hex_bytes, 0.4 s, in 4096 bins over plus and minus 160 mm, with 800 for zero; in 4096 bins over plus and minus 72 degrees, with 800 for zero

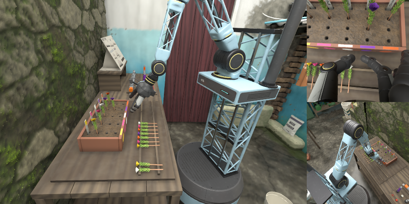R -99 440 800, -49 87 -9, -7 6 100, 15, tips 0 -20 176, 30 122 160, 0 18 178, -30 121 160. Camera 553, 2 44 90, 100 -4 0

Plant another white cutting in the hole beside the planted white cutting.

5446F185F7C055F804E478007FB7F3800800800800800800800800800
